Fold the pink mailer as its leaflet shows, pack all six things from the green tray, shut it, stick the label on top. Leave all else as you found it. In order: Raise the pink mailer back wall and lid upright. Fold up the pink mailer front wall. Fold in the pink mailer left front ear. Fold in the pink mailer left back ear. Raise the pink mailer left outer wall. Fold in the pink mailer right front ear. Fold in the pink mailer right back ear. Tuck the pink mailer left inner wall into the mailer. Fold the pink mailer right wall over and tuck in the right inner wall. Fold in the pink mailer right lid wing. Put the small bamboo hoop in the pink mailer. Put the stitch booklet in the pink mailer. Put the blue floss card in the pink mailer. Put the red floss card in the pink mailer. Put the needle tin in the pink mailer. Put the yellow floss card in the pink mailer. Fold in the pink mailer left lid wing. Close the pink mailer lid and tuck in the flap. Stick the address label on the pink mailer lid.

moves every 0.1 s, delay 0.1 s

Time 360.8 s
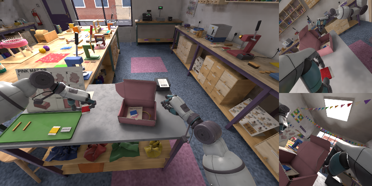C542 R537615356461562568470422554000t520548654i525563655m509554593e600650209 L421621352500600505403501476024t524474634i525413635m509445579e338573252 E500542

L558497504
L558500504
L557501504
L557501504
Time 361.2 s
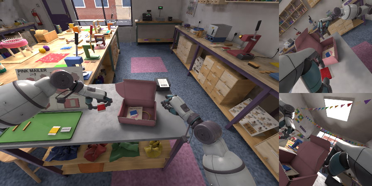C542 R537614356461562568470422554000t520548654i525563655m509554593e600650209 L445620354500600506404502473024t524474634i525413635m509445579e346581264 E500542

L558501504e530518535
L558501504e532516535
L557501504
L551510506
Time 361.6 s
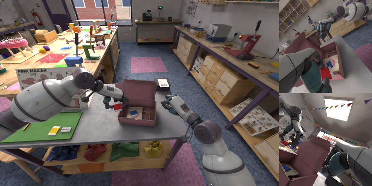C542 R537615356461562568470422554000t520548654i525563655m509554593e600650209 L469620356500600506404502473024t524474634i525413635m509445579e358589279 E500542

L540520509
L527531510
L516537511
L508536509
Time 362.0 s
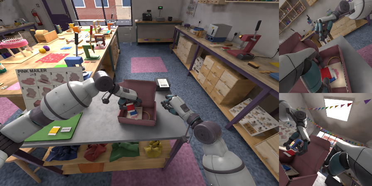C542 R537615356461562568470422554000t520548654i525563655m509554593e600650209 L486628359500600506404502473024t524474634i525413635m509445579e371597288 E500542

L503530506
L501522504
L500518501
L499512500
